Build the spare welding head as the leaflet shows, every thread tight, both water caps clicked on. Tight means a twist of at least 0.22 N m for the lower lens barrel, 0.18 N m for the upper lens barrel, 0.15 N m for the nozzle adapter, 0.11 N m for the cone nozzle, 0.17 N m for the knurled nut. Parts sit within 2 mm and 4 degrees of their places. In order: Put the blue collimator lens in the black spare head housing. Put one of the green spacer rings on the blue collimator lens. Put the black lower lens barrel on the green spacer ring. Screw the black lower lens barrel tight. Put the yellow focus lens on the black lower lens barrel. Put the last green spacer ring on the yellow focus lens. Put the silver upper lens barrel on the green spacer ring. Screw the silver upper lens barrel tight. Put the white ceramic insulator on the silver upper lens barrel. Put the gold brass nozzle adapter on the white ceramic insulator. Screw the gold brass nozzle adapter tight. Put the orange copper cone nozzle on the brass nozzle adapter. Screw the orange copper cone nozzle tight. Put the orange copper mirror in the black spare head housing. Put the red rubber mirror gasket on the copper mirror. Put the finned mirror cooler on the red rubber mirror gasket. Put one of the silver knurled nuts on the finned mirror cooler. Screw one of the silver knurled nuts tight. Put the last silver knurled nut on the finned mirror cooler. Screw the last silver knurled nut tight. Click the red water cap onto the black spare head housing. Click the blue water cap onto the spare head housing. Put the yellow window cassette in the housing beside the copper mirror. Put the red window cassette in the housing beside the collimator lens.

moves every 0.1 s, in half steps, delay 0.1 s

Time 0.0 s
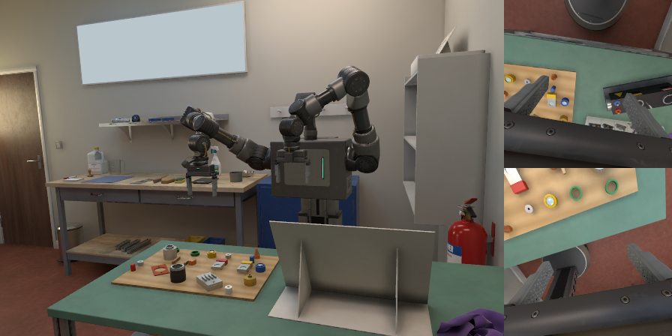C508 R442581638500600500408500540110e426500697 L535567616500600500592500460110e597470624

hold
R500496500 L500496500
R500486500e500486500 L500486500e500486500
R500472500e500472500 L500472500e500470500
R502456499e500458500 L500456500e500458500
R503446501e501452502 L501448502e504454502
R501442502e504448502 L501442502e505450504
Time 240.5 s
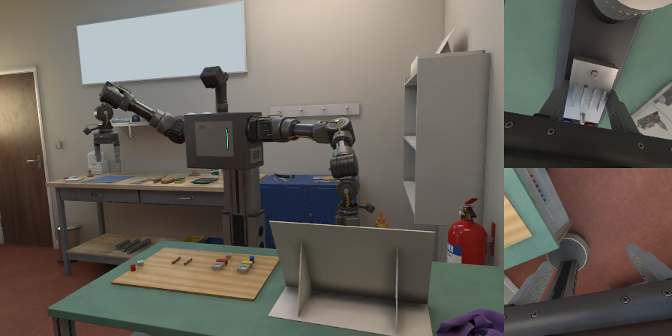C508 R332545670500600500411500546110e321465729 L577619562500600500504500400054e583520616

hold
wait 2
L500496500
L500482500
L498464501
L486448507
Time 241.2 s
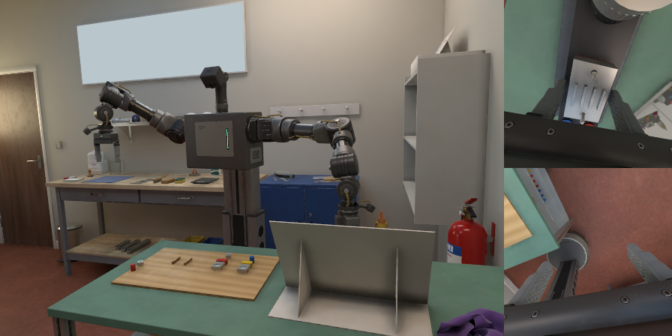C508 R332545670500600500411500546110e321465729 L577618562500600500504500400064e583520616

L465440513500496500500
L433448525500492500500
L400464534500490500495
L380484543502488499500
L372496545502486499489
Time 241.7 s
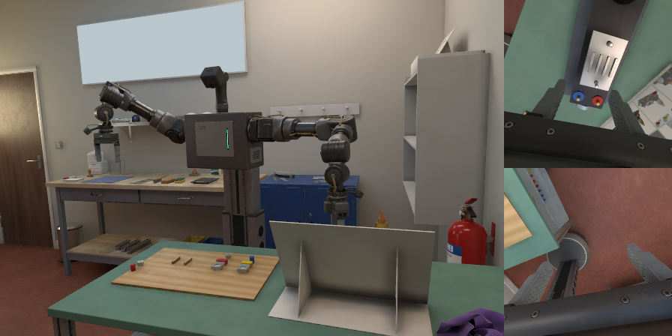C508 R332545670500600500411500546110e321465729 L566606566500600499508499400064e587516620

Re500500500 L370506546501484502500e470494469
L369510547501484502494
L370514546501484502500
L369516547501484502494
L370520546501482502500
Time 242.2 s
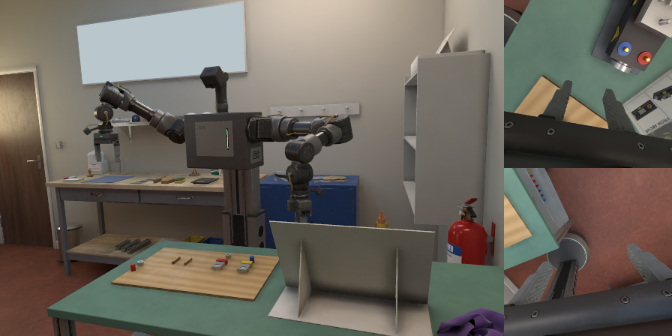C508 R332545670500600500411500546110e321465729 L535607577501600499520499402047e579516612

L373520547501482502497e416506438
L373524547501482502500e406510440
L375524546501484502500e395514442
L375528546501484502500e387524447
L376530545501484502500e381524453
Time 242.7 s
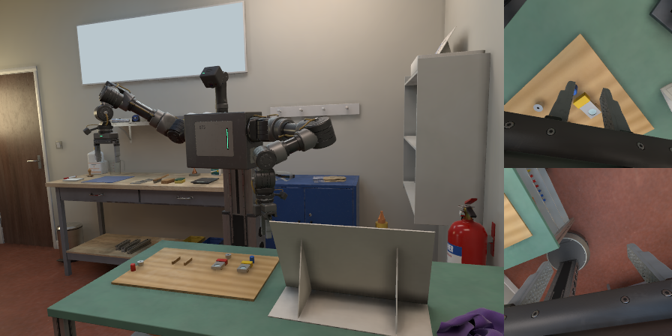C508 R332545670500600500411500546110e321465729 L504612588500600499535499406038e558518597

L378538544500486500500
L386544541500486500500
L401550536500490500500
L425552528501492502500
L454548518501494502500
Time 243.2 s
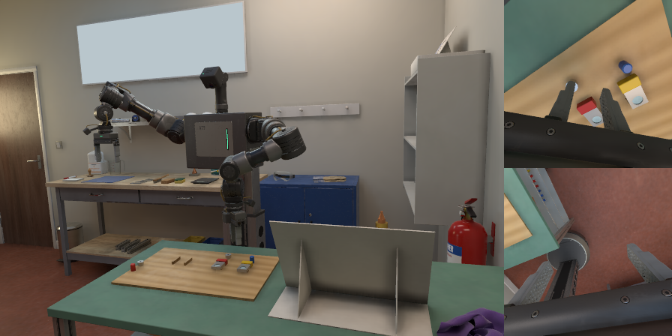C508 R332545670500600500411500546110e321465730 L475622599501600499546499411038e528527589

L479538509
L495522503
hold
hold
hold
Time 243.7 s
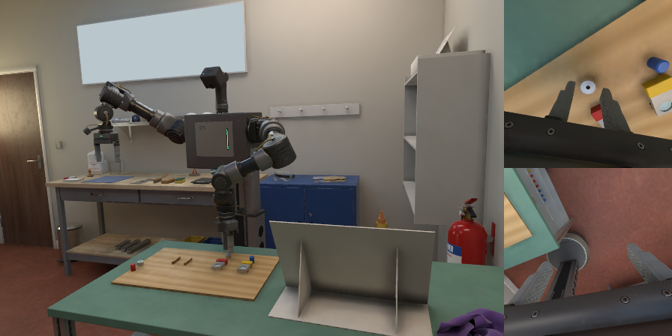C508 R332545670500600500411500546110e321465730 L469630601500600500548500412038e521533589

L499510498
L499520498
L502526499
L502522499
L500514500
